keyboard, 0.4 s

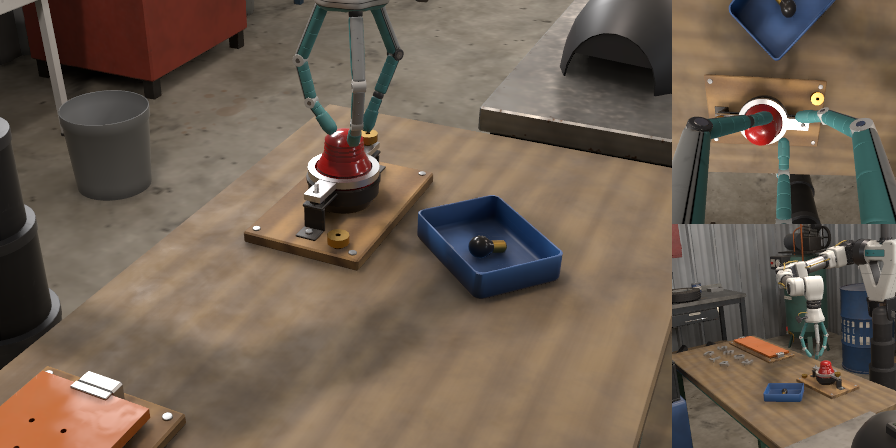R 13 444 972, -1 100 -2, -80 -2 -60, 34, tips 0 -23 199, 21 12 200, -20 11 199. Camera 577, 0 51 86, 100 1 0

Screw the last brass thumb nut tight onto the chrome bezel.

> a7 f21 s34 i1 q49 x1
